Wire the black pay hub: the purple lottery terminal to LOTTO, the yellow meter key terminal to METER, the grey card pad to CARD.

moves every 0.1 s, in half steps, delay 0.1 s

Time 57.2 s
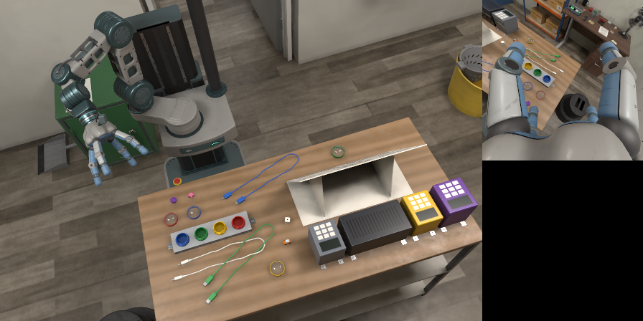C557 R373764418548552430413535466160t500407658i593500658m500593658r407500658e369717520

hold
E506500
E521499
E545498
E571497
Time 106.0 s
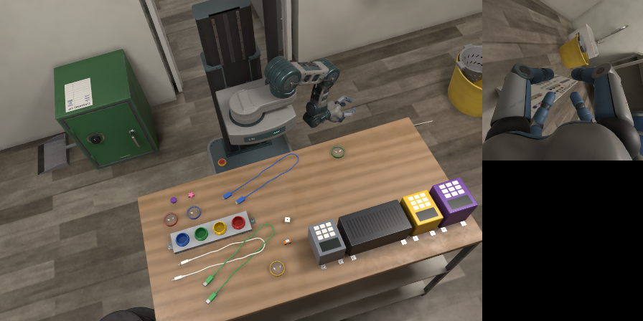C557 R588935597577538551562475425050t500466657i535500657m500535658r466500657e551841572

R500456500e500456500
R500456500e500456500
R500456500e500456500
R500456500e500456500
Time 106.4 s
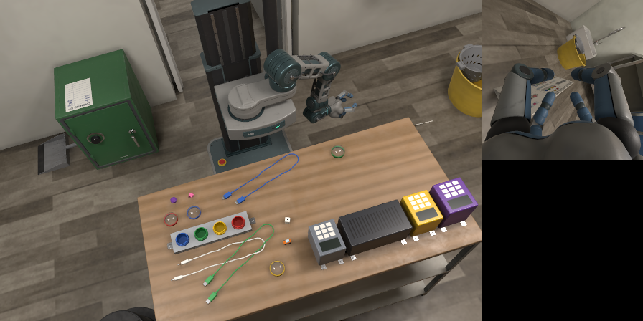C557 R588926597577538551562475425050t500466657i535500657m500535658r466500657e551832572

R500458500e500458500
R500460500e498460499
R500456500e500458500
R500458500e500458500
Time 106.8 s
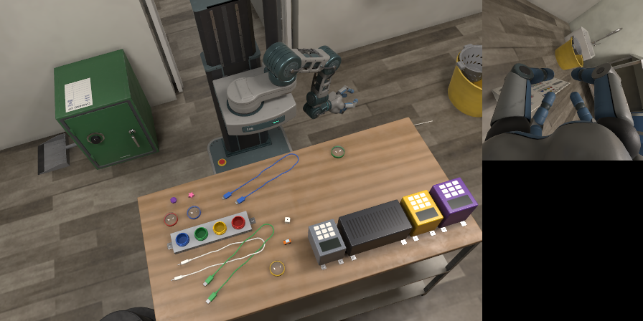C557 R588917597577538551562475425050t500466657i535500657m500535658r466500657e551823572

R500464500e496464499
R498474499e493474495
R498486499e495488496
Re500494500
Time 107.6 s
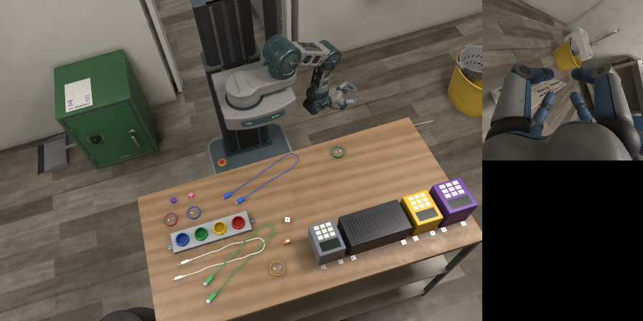C557 R588911597577538551562475425050t500466657i535500657m500535658r466500657e550815572

R517442485t500506498i491500497m500491497r508500497
R523418481t500502500i497500500m500497500r502500500
R528406479t500507498i489500497m500489497r511500497
R530400477t500498501i502500501m500502501r498500501
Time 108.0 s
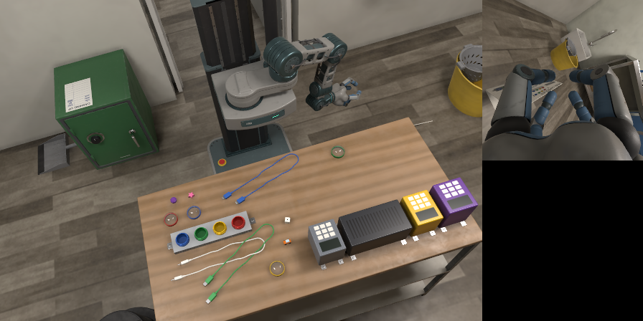C557 R592898594577538551562475426042t500469657i530500656m500530657r470500656e555806571

R531398476t500498501
R528398477
R528398477
R530398477e495396474
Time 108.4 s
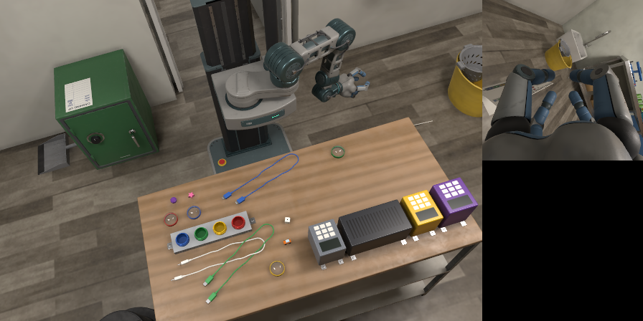C557 R598877589577539551562475426044t500468657i531500657m500531657r469500657e561785567

R531398476
R528400477
R530402473
R528402472
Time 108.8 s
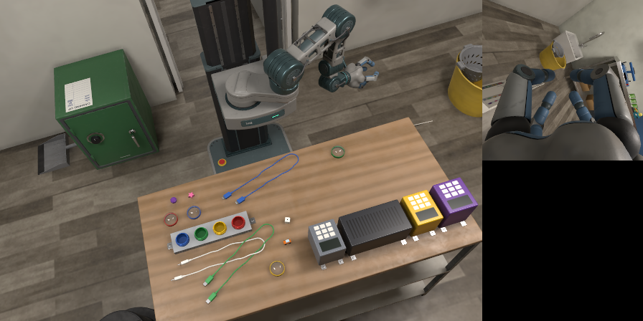C557 R604856584577538551562475426045t500468657i532500657m500532657r468500657e557763559

R524398471
R517398472
R516398476
R514400469
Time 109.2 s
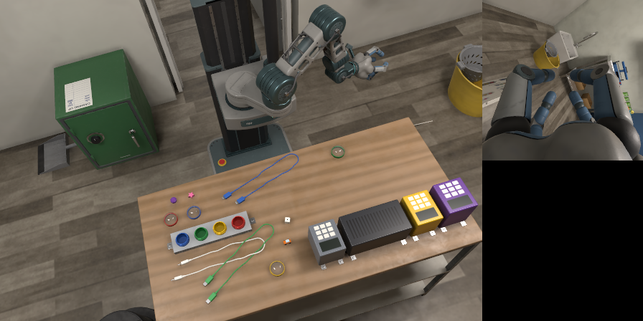C557 R609836578577538551561475425045t500468657i532500657m500532657r468500657e544743536

R513400462
R512400459
R510402459
R505404455
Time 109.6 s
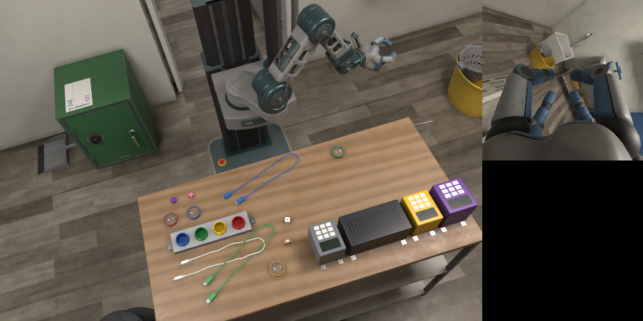C557 R612815570577538551562475425045t500468657i532500657m500532657r468500657e532729520

R502406456
R501416460
R501432464
R502460477
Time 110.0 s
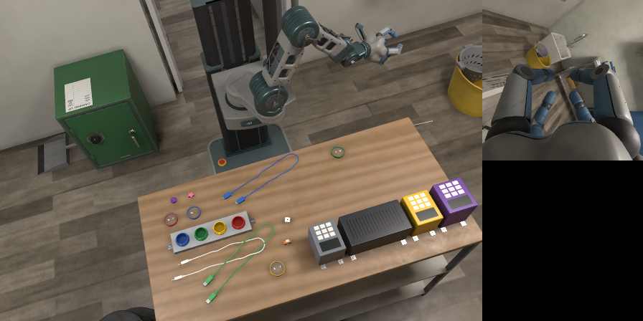C557 R612796561577538551562475425045t500468657i532500657m500532657r468500657e519720507

R501484492
hold
hold
hold
R499502497
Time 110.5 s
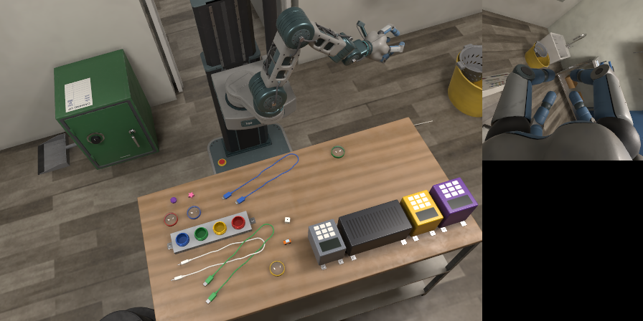C557 R612793559577538551562475426045t500468657i532500657m500532657r468500657e515718504

R498512482497506503500
R495530447492514510500e485504488
R487550402485524518500e474502479
R475564355480538522500e463498475
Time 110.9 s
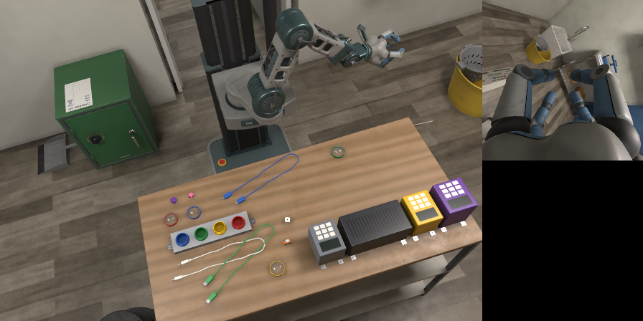C557 R612797551578544545558475423045t500468657i532500657m500532657r468500657e514718504

R459572319475550527500e453498473
R435568286472562528500e441502470
R407554260470572527500e434498476
R382534252470580523500e433498480
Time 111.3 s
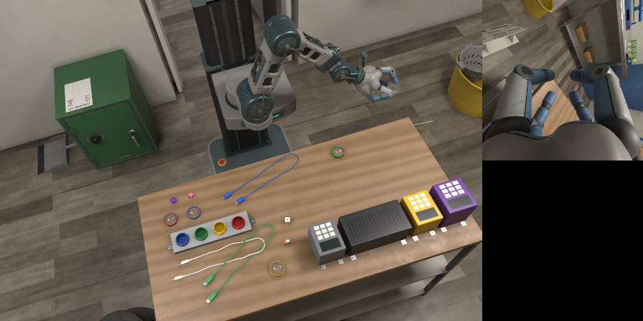C557 R601812510578563505531469410045t500468657i532500657m500532657r468500657e504718498

R359510261468584515500e432500488
R343486280469584509500e436500494
R337464312471578504500e441498498
R348454350473570498500e447502505
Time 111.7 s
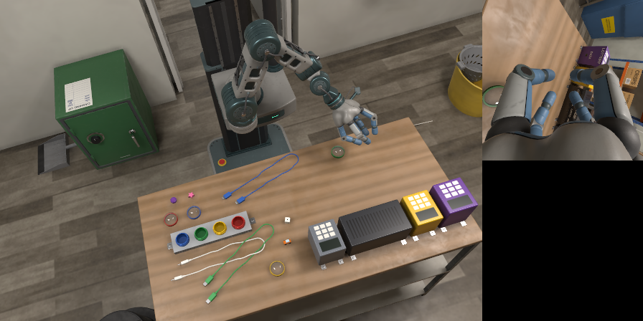C557 R571813461558565451483451415045t500468657i532500657m500532657r468500657e490718494

R365452389476560495500e458502509
R396458425481544495500e473502509
R437472458486528497500e487502506
R473488481
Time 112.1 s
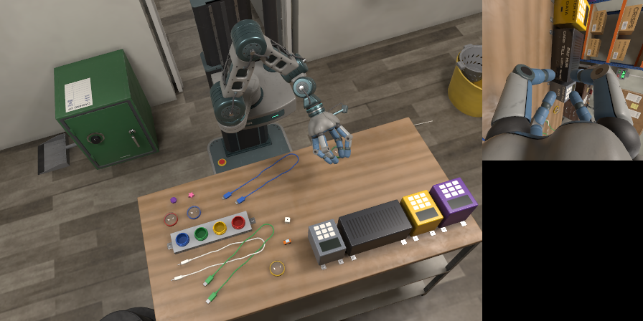C557 R545804439537554425453441435045t500468657i532500657m500532657r468500657e479718495

hold
hold
R500500500500502500500
hold
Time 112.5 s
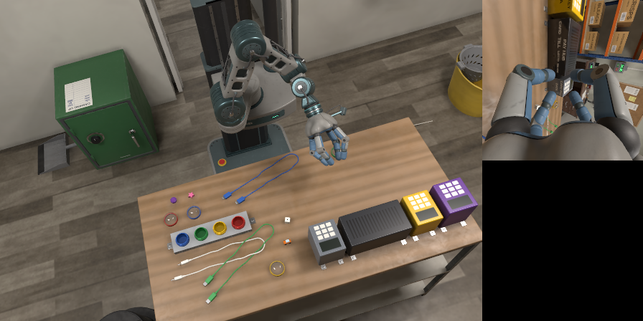C557 R543803438534553422450440437045t500468657i532500657m500532657r468500657e479718495

R503504508500504500500t500490500i510500500m500510500r490500500
R511512528502510501500t500478500i522500500m500522500r478500500
R518520548504518501500t500476500i525500500m500525500r475500500
R524524561506528502500
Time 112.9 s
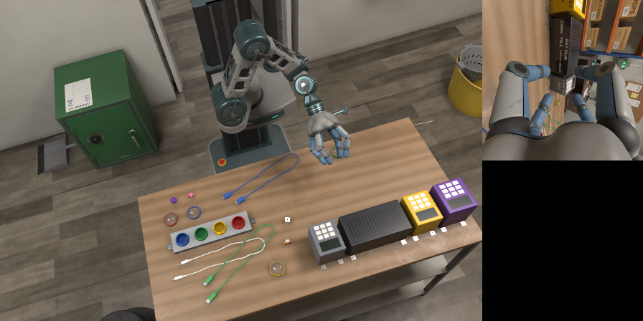C557 R544804441530554421447441439074t500452658i546500658m500546658r454500657e482719496

R524526565507534503500r491500500
R524526565507534503500
R524526561508534501500
R522526558508534501500
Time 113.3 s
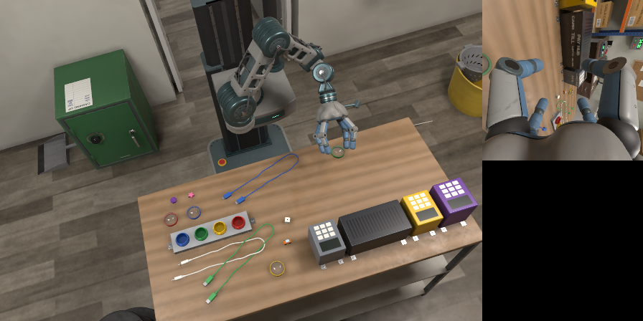C557 R548810455510558419435443450098t500442658i558500657m500558657r442500657e496725504

R522526558508534501500
R522526558508534501500
R522526560507534498500
R524526561507534498500
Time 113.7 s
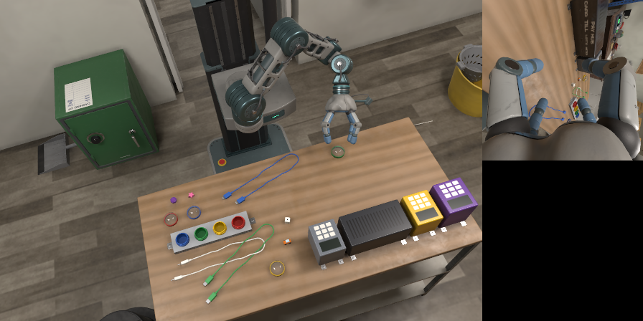C557 R552815467490563423424445464098t500442658i559500657m500559657r442500657e510732511

R522524558507530498500e566524530
R519522550507524498500e557512524
R513516537504516500500e540506520
R507508520e517506511
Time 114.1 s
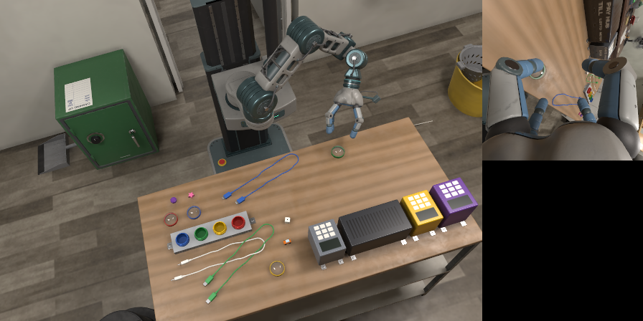C557 R556821479476567429418447478098t500442658i559500657m500559657r442500657e524737517

Re503500503
R498502499500500500500
hold
hold
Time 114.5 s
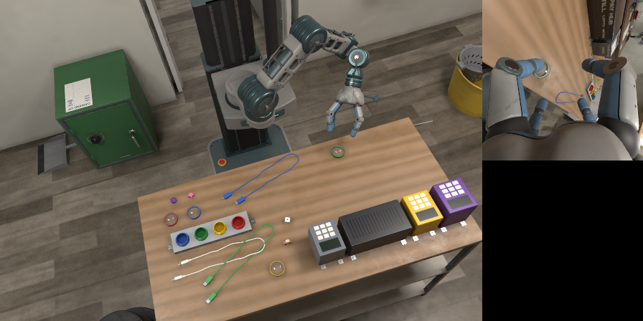C557 R557821481475567430418447479098t500442658i559500657m500559657r442500657e526738519

R494514487
R488534470
R484550457
R483556455501500498500
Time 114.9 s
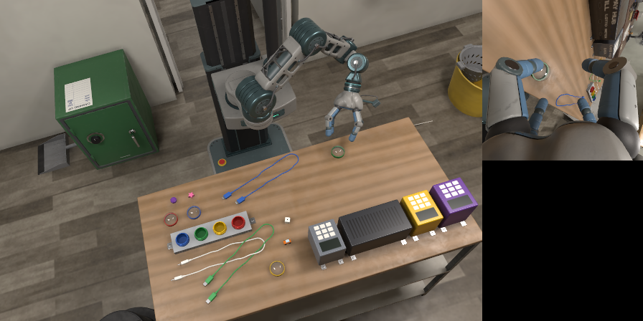C557 R555826477474566430418447480098t500442658i559500657m500559657r442500657e526739517

R487552463
R489544472
R494534483
R494526487
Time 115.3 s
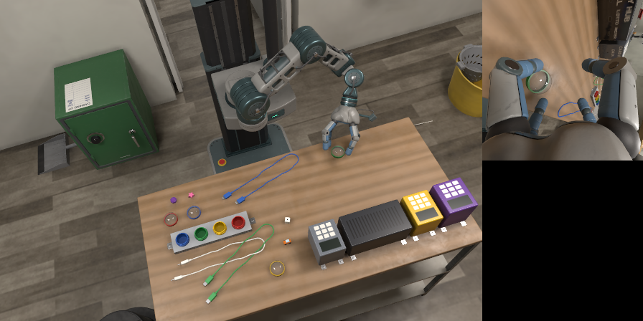C557 R553836469475567430417447480098t500442658i559500657m500559657r442500657e525744513

R497516492
hold
Rt500499500
Rr498500500
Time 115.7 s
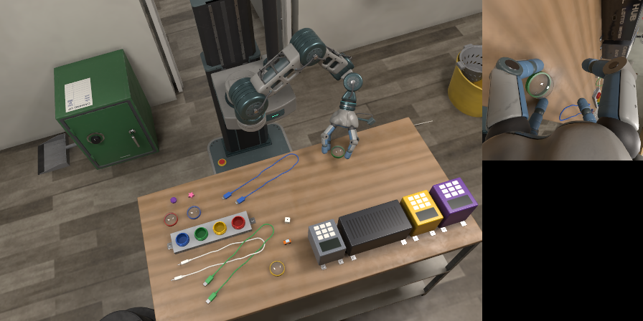C557 R552839468475567430417448479097t500442657i559500657m500559657r443500657e526746512

Rt500498500
Rt500509500i490500500m500490500r509500500
R501506503t500512500i488500500m500488500r512500500
R501506503t500507500i493500500m500493500r506500500
R503504503t500503499i494500499m500494499r506500499
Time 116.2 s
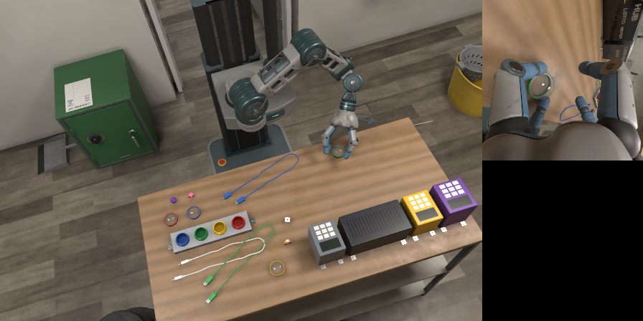C557 R552840468475567430417448479080t500451658i550500657m500550658r451500657e526746512

R501502503t500504499i492500499m500492499r508500499
R501504503
R499504502t500506499i494500499m500494499r508500499
R499504502i496500499m500496499r508500499
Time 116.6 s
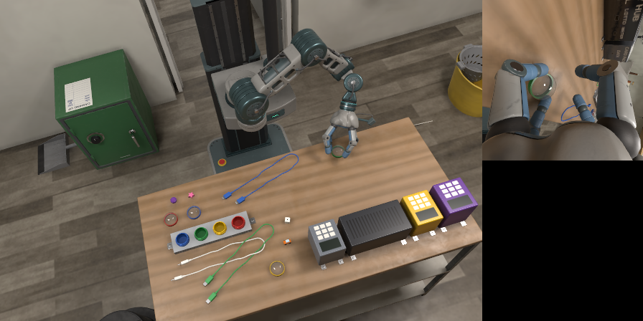C557 R553840469475567430417448479071t500453657i543500656m500543657r454500657e526747513

hold
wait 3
R500498500
R500490500
R500476500
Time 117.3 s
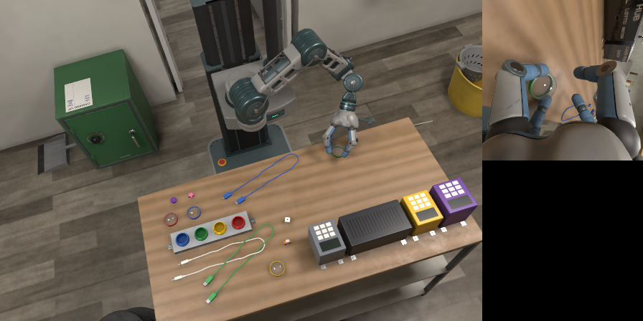C557 R553840469475567430417448479067t500454657i540500656m500540656r454500657e526747513

R500456500
R500454500
R500472500
hold
